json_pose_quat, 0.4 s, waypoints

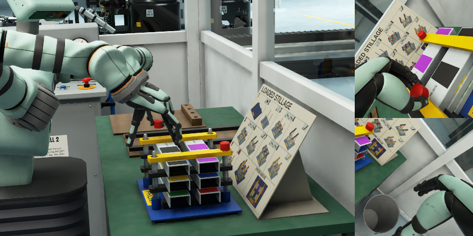R 334 -446 279, -1 0 -100, 100 0 -1, 81, tips 13 -10 103, 18 89 104, 3 90 105. L 397 -63 215, 0 0 -100, -97 26 0, 18, tips 13 -22 104, 18 -53 105, 3 -53 105. Base. Camera 197 -1641 648, 15 95 -26, 99 -17 -3
{"right": {"position": [0.334, -0.446, 0.279], "rotation": [0.003, -0.707, -0.707, 0.002], "gripper": 0.081, "thumb": [0.013, -0.010, 0.103], "index": [0.018, 0.089, 0.104], "middle": [0.003, 0.090, 0.105]}, "left": {"position": [0.397, -0.063, 0.215], "rotation": [0.002, -0.609, 0.793, 0.000], "gripper": 0.018, "thumb": [0.013, -0.022, 0.104], "index": [0.018, -0.053, 0.105], "middle": [0.003, -0.053, 0.105]}, "base": [0.000, 0.000, 0.000]}

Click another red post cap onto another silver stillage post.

{"right": {"position": [0.335, -0.446, 0.279], "rotation": [0.001, -0.707, -0.707, 0.000]}, "left": {"position": [0.374, -0.155, 0.216], "rotation": [0.003, -0.594, 0.805, -0.005], "gripper": 0.004, "thumb": [0.014, -0.038, 0.100], "index": [0.017, -0.043, 0.102], "middle": [0.004, -0.050, 0.104]}}
